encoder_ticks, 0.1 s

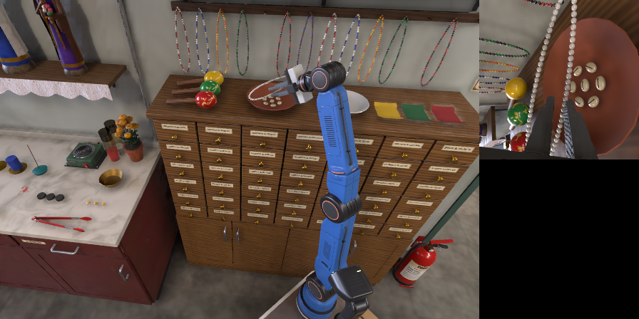R joints 5 3 26 6 95 83, 772 -85 1463, 83 4 -56, -55 -8 -83, 15. Camera 54 654 2055, 57 -45 -69, -62 -79 0
2104,2084,2343,2119,3128,2996,15

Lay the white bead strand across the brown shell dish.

2105,2089,2335,2119,3139,2996,14
